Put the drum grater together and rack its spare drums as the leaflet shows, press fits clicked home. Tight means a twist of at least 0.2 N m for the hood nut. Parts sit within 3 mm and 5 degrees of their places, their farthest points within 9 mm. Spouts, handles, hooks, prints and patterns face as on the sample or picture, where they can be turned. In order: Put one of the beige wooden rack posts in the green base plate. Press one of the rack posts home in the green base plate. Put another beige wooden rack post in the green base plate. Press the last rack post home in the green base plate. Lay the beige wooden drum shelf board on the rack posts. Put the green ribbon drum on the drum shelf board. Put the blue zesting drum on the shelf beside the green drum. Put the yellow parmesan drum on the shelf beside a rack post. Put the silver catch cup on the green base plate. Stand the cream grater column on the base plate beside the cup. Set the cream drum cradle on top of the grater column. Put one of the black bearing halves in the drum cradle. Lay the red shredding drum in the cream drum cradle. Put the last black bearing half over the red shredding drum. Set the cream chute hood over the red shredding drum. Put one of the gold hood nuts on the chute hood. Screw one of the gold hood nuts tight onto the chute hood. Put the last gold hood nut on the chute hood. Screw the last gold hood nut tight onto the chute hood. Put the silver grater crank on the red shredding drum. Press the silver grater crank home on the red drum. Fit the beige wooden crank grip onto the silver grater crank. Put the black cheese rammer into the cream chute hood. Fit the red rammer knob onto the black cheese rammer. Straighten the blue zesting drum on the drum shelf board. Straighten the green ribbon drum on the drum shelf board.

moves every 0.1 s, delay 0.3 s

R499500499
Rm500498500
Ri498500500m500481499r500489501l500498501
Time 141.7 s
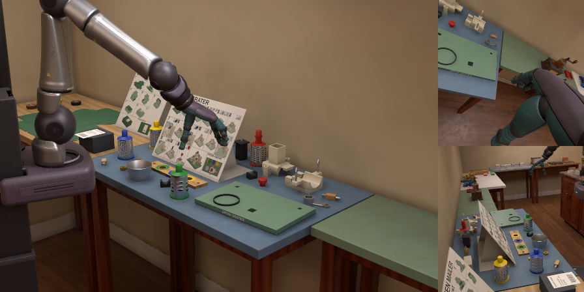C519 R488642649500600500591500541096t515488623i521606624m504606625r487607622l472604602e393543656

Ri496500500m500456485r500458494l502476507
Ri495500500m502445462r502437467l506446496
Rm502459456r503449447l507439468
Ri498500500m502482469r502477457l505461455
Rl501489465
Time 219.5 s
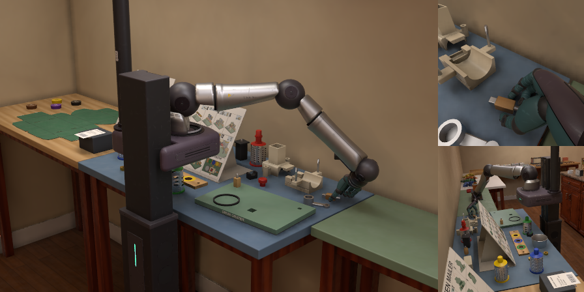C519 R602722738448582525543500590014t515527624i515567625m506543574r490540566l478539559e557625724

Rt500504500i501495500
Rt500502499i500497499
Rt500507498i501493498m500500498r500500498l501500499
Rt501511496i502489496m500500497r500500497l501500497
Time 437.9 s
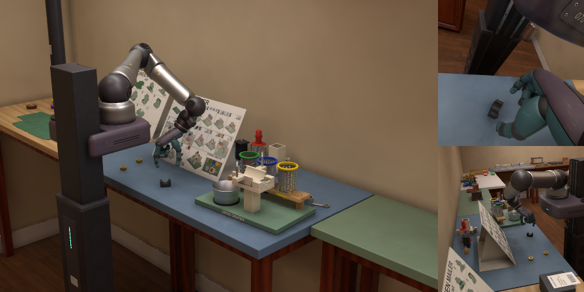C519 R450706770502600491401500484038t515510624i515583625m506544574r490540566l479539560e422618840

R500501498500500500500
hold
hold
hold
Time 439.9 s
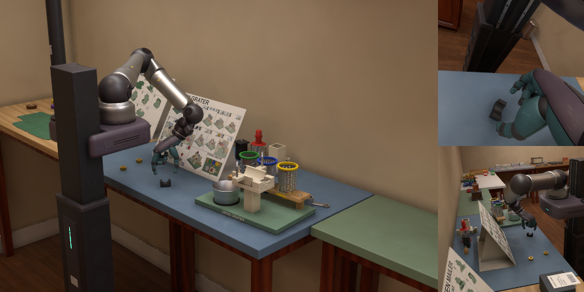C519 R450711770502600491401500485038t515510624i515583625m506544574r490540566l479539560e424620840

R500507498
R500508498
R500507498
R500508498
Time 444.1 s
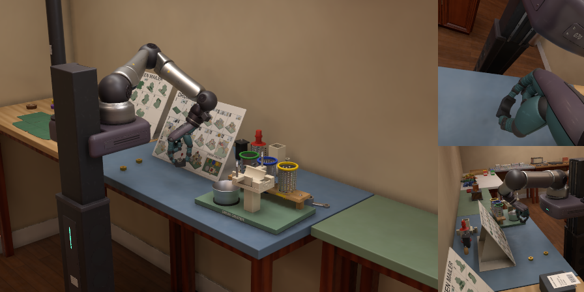C519 R468693764503600492404500473022t515521624i515570625m506545563r490542556l478541551e433613837

R548447484499491500500
R547447484499491500500e525482483
R547448484500491500500e526483482
R547448484500492500500
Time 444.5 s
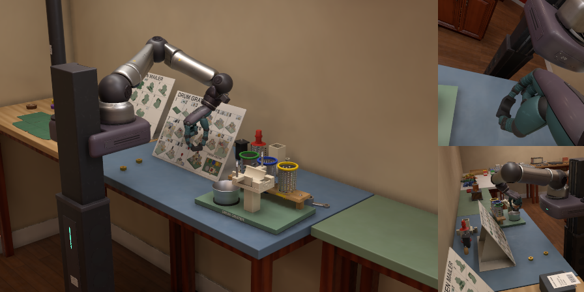C519 R483676759503600492407500463022t515521624i515570625m506545563r490543556l478542551e441606832

R547448484500492500500
R545451483500492499500
R540459482500492499500
R535472478500492499500
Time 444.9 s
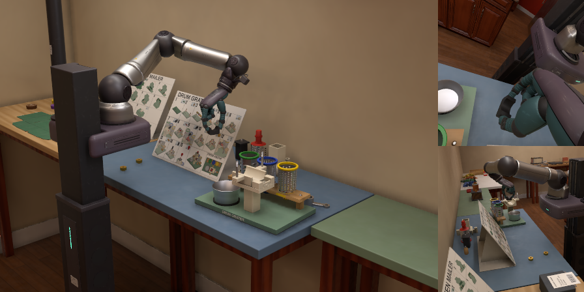C519 R499659755503600493411499455022t515521624i515570625m506545563r490543556l478542551e450600826

R529489471500493500500
R526505462500493500500
R525518454500493500500e533512478
R525525448500492499500
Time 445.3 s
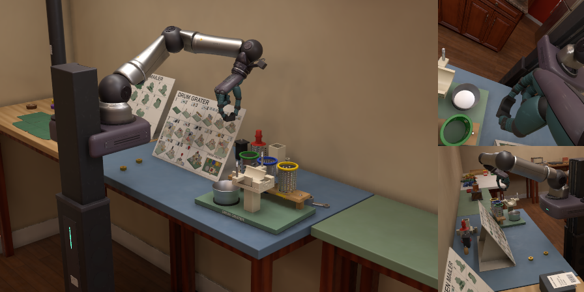C519 R511648748504600493415500447022t515521624i515570625m506545563r490543556l478542551e458595818

R525528444500492499500
R525529443500491499500
R525529443500491500500
R526529444500491500500
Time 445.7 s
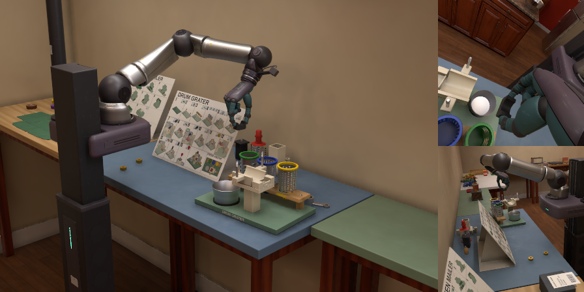C519 R520655732505600493420500440022t515521624i515570625m506545563r490543556l478542551e469599810

R525529444500492499500e532520463
R524529446499492499500
R522529449499493499500
R518528458500494499500
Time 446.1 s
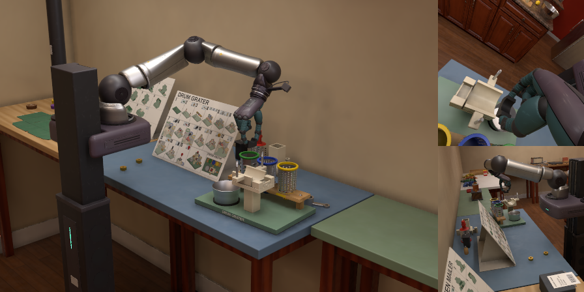C519 R528665714505600494426500433022t515521624i515570625m506545563r490543556l478541551e480604798

R513526470500495499500
R507521481
R503515492
R500509497
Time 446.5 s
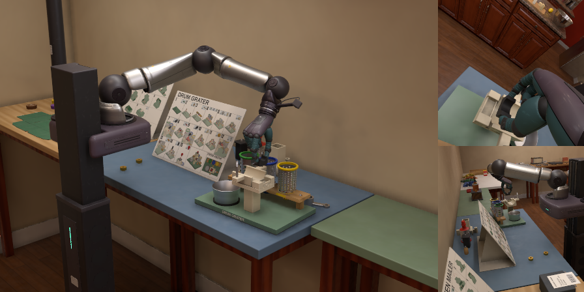C519 R535674699506600495431500428022t515521624i515570625m506545563r490543556l478542551e488610787

hold
hold
hold
hold
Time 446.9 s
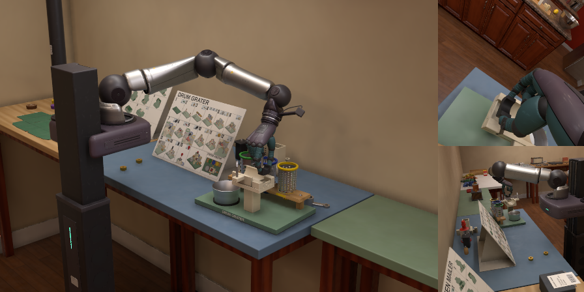C519 R536678697506600494432500427022t515521624i515570625m506545563r490543556l478542551e489612785

hold
hold
R497499501
hold
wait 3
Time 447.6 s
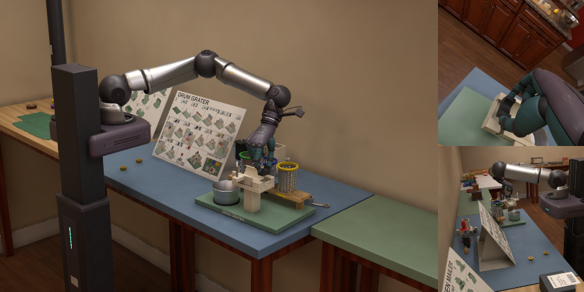C519 R536678697506600494432500427022t515521624i515570625m506545563r490543556l478542551e489612786

R498502499
R498505499
R498509499500501500500
R498511499
R499510500
R499508500
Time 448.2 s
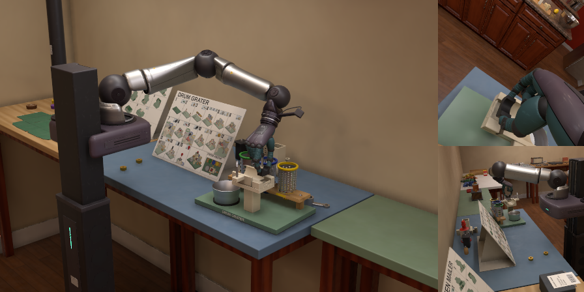C519 R536679697506600494432500427022t515521624i515570625m506545563r490543556l478542551e489613786

R499505500
hold
hold
hold
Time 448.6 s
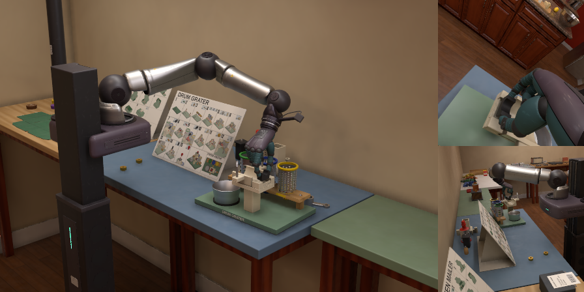C519 R536683697506600494431500427022t515521624i515570625m506545563r490543556l478542551e490615785

R498499500501500500500
R498500500501500499500
R498501500
R498503500
R499505500
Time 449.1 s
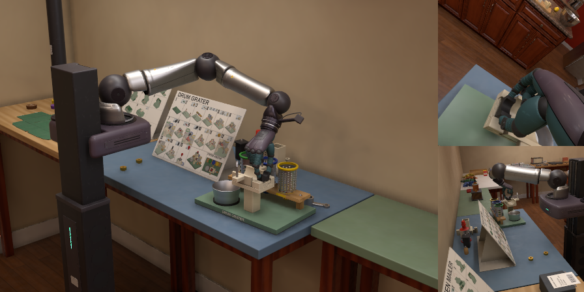C519 R536683697506600495431500427022t515521624i515570625m506545563r490543556l478542551e490615785

R499506500
R499505500
R499503500
hold
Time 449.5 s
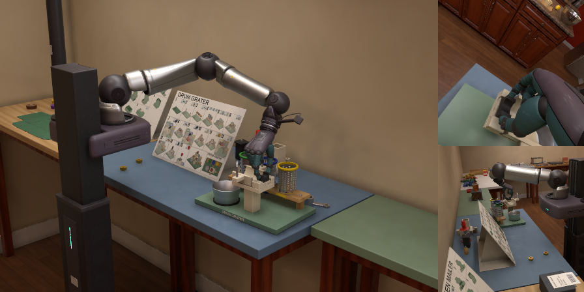C519 R535685697507600495431501427022t515521624i515570625m506545563r490543556l478542551e490615785

R499499500
hold
hold
hold
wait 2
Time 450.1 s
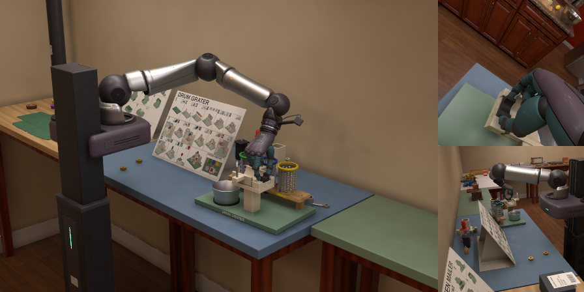C519 R536685697507600495431501427022t515521624i515570625m506545563r490543556l478542551e490615785

Rt502517497
Rt501508499i501493499
Rt500499500i500501500
Rt500498500i500502500
Rt500496500i500504500
Rt500493500i500508500m500499503r500499502l500499502
Ri500510500m500499507r500499504l500499503
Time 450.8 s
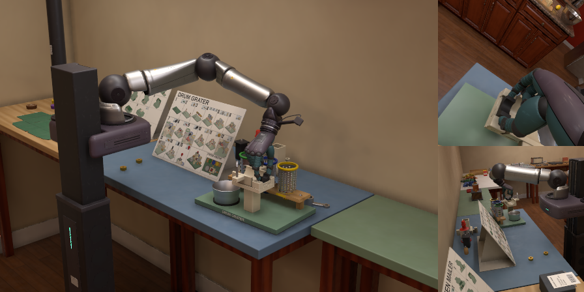C519 R536685697507600495431501427025t515519624i515572625m506545563r490543556l478542551e490615785

Rt500497500i500509500m500498507r500497505l501498506
Ri500503500m500500506r500499506l500500504
Ri500499500m500500505l500500502
Rr500501503l500500502
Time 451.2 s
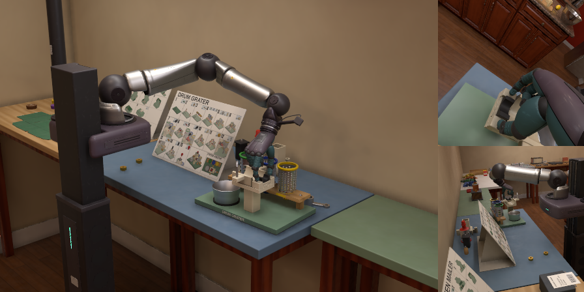C519 R536685697507600495431501427035t515513624i515582625m506543569r490541560l478540554e490615785

R498498500r500500502
R498495501r500500502
R498490501l501500502
R498484501r500500501
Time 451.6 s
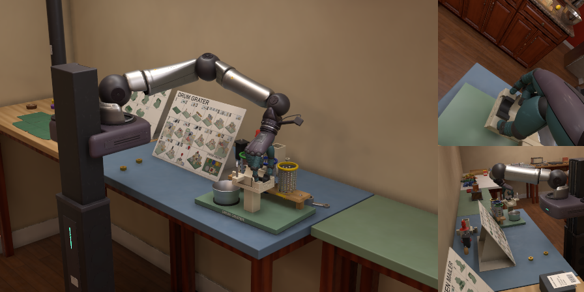C519 R536685697507600495431501427034t515513624i515581625m506543574r490541564l478540557e490615785

R497480501
R497477501l500499501
R497479501
R498484500
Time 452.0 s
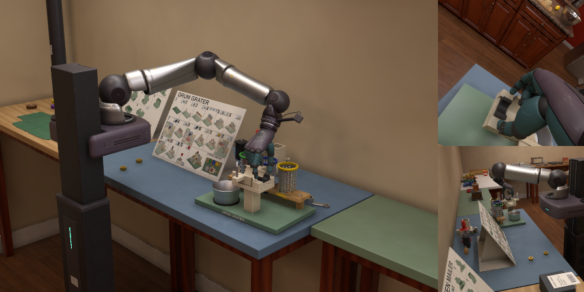C519 R535681697507600495432501427034t515513624i515581625m506543574r490540566l479540559e489613786

R498490500
hold
hold
hold
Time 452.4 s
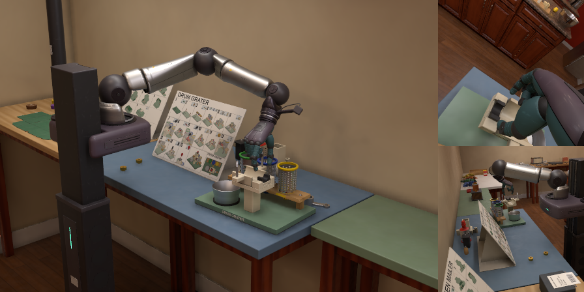C519 R535676697507600495431501427034t515513624i515581625m506543574r490540566l479539560e488610786

hold
Rt500499500i500501500m500500501
Rt500494501i502508501m499502514
Rt500485501i505515501m498517537
Rt500479499i506521499m499541547
Rt500482498i506514499m501553535
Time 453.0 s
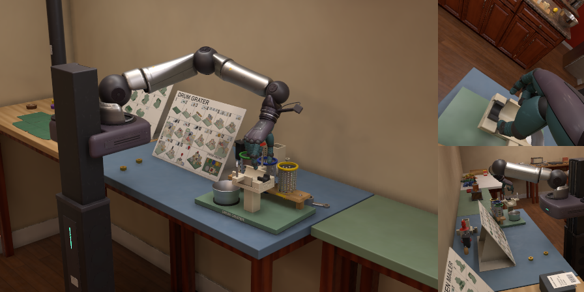C519 R535675697507600495431501427037t515511625i515583626m506543578r490540566l479539560e488609786

Rt500489498i504510498m502543514
Rm502527502
hold
Rt500501500i501499500m500501499
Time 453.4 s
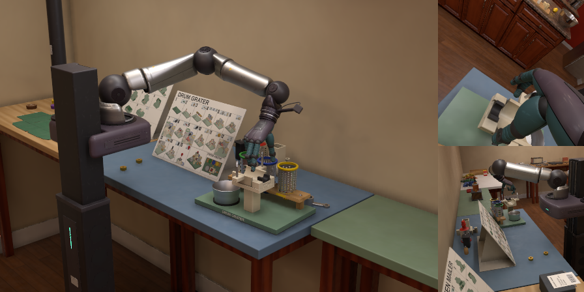C519 R535675697507600495431501427095t515489623i523604625m506594626r490540566l479539560e488610786

R499499503502501500500t500511501i500492501m500489499
R500498509503503500500t500509501i500492501m500489500
R502497519507505501500t500508501i500493501m500494501
R504495531511508502500i500498500m500499500
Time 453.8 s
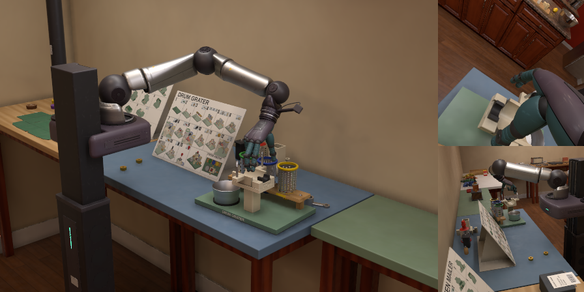C519 R535675698507600495431501427096t515491624i524603625m506601625r490540566l479539560e488609786

R505494542515510503500t500507501i500496501m500496500r500500499l500500499
R506493551517512504500t500501500i501500500m500500499r500500501
R506493556518513505500t500506500i500497500m500497500r500500499
R507492558519514505500t500498499i500499499m500502500r500500501l501500500e502493489
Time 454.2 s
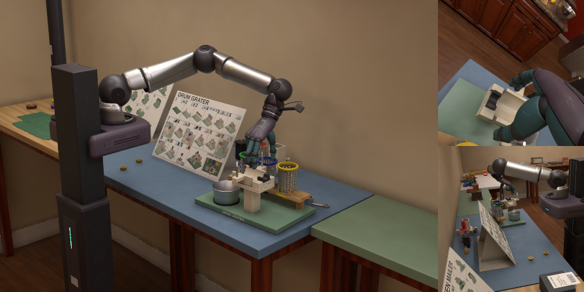C519 R536674706505600505426507433080t515500625i524596626m506594625r490540566l478539560e488607784

R507492558520515505500e502495488
R506493558520515505500t500496500i500501500e502493487
R506493558520514505500e500485482
R506493558521514504500e499478476
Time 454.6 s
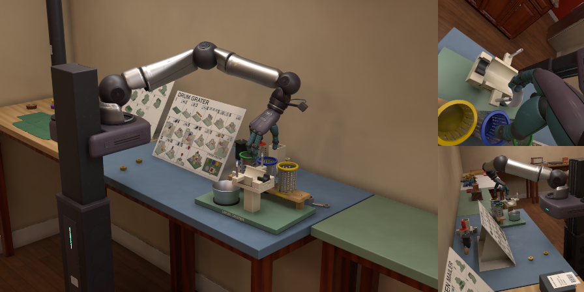C519 R539672726503597525416515448077t515501624i524594625m506594625r490540566l479539559e488604781

R506493558521514504500e497474472
R506493558520514504500e497475470
R506493559520514505500e498480471
R506493559520514505500e499489479
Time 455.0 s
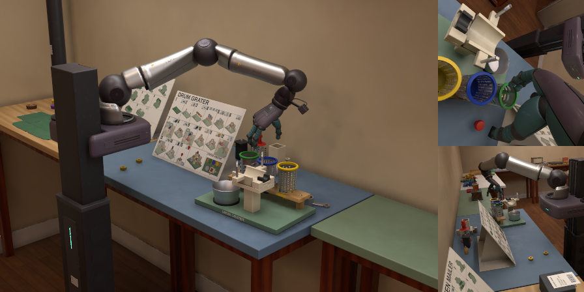C519 R541670745503589545408521466080t515499625i524595626m506594625r490540566l479539559e488598775

R506493559520515505500
R505494559520515504500
R505494559520515504500
R505494559520515504500
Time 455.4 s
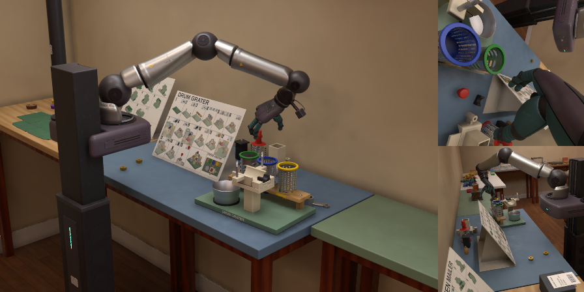C519 R544668765507578562403521486080t515499625i524594626m507594625r490540566l479539559e488593767

R505494559520514504500
R505494560520514505500
R505495560520514504500
R505495560520515505500
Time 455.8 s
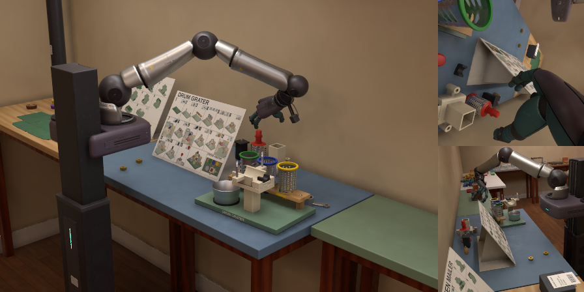C519 R547666785516563576402517506080t515499625i524594626m507594625r490540566l479539559e487593767

R504497558519514504500
R502500555518513504500
R499509548515511503500
R494520538511508502500e502510511
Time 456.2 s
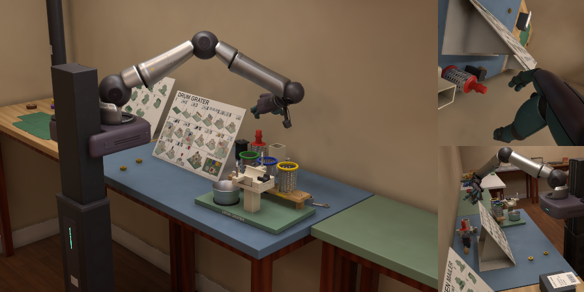C519 R549663805526546585403508525080t515499625i524594626m506595625r490540566l479539559e487593769

R489533527507505501500e504515512
R485543518e505519512
R482549513e507522510
R482551510e507525509
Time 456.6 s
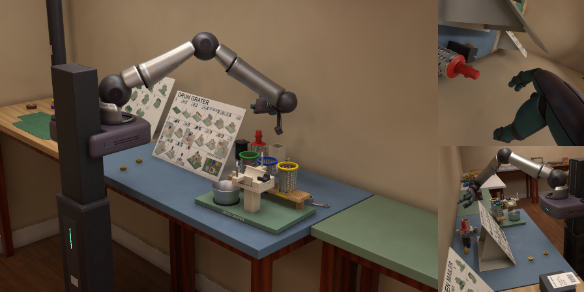C519 R549668819533535588406501535080t515499625i524594626m507595625r490540566l479539559e488595772

R482549510
R483546509
R486537507
R489527504
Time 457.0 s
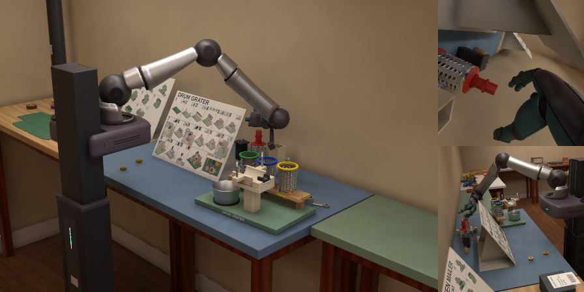C519 R544685823534534588407500536080t515499625i524594626m507595625r490540566l479539559e490603775

R493516502
hold
hold
hold
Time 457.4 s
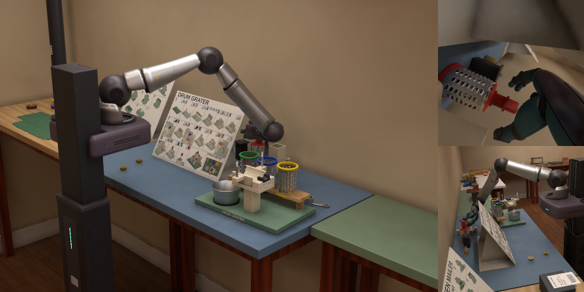C519 R540695825534534588407500536080t515499625i524594626m507595625r490540566l479539559e491608776

hold
R499500499
R499503499
R499505499
R498507500500501501500
R498507500
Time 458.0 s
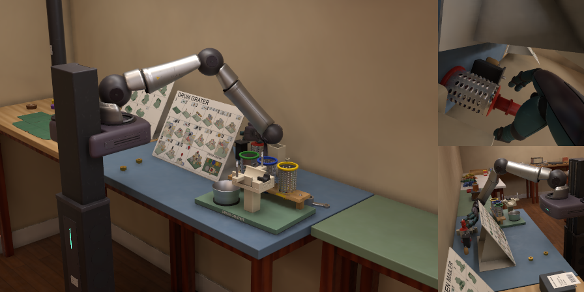C519 R540696826534534588407501536080t515499625i524594626m507595625r490540566l479539559e491609776

R498507500
R498506500500500500500
R499506500
R499506500
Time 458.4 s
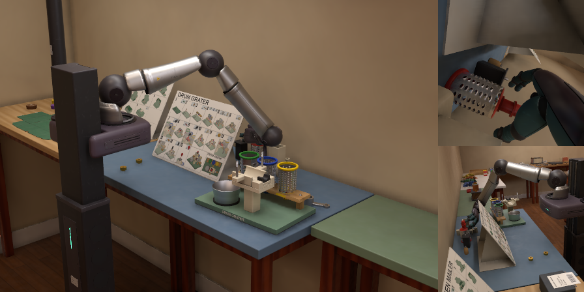C519 R540699826534534587407500537080t515499625i524594626m507595625r490540566l479539559e492611776

R499507499
R498507499
R498507499
R498507500
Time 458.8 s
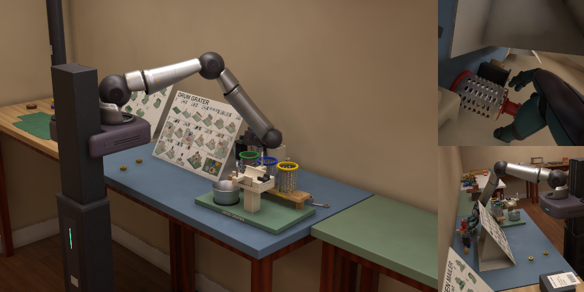C519 R540701826534534588407500536080t515499625i524594626m507595625r490540566l479539559e492613776

R499507500
R499507500
R499507499
R499507499
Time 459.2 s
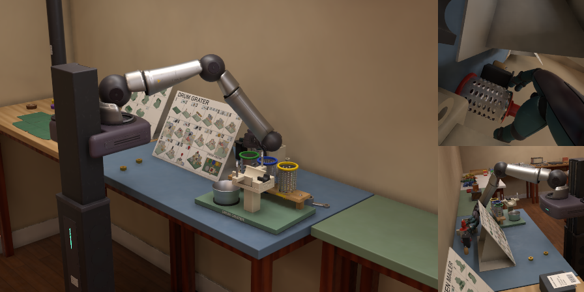C519 R539704826534534588407500536080t515499625i524594626m507595625r490540566l479539559e493615775

R499505500
hold
hold
hold
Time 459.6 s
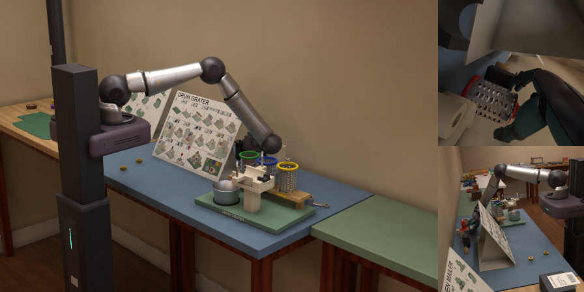C519 R539706826534534588407500536080t515499625i524594626m507595625r490540566l479539559e493617775

Rt500504500i500496500m500495500
hold
Ri500496500m500495500
Rt500504500i500496500m500495500
Ri500496500m500495500
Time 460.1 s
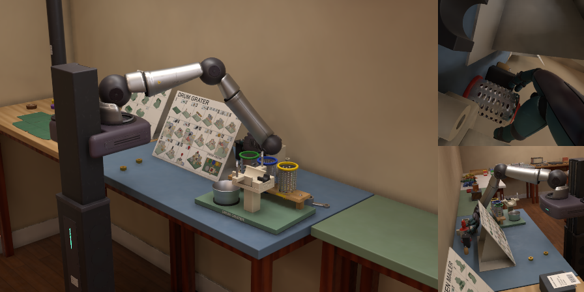C519 R539706826534534588407500536074t515502625i524591626m506591625r490540566l479539559e493617775

Rt500504500i500496500m500495500
Rt500504500i500496500m500495500
Ri500495500m500495500
Rt500504500i500495500m500495500
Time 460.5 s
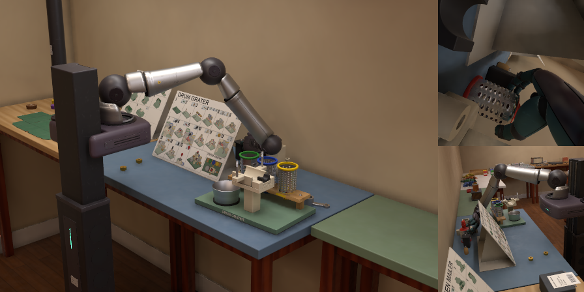C519 R539706826534534588407500536065t515506625i524587625m506585625r490540566l479539559e493617775

Rt500499500i500495500m499500500
Ri500495500m500501500
Ri500495500
Rt500504500i500499500m500497500
